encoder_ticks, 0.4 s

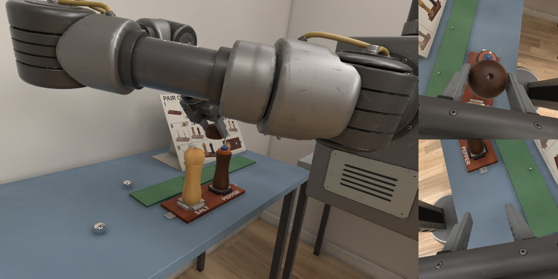R joints 113 64 -118 124 -41 21 -109, 440 -242 163, 5 64 -76, 100 -8 0, 52. L joints 96 41 -83 124 -55 11 -88, 447 75 214, 1 -65 -76, -100 -2 0, 54. Torso joints 729. Camera -19 605 392, 65 -71 -28, -72 -69 9
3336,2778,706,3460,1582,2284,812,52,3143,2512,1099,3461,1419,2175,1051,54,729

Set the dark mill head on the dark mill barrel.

3336,2779,706,3459,1582,2284,810,52,3142,2467,1100,3446,1417,2157,1071,44,729
